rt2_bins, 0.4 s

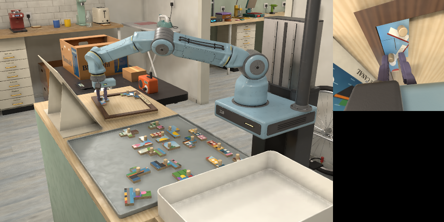R 636 -400 894, 0 0 -100, -99 13 0, 21. Base. Camera 1135 1109 1417, -46 -81 -36, -86 50 -2

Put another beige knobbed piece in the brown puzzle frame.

0 129 131 145 126 128 131 182 128 128 128
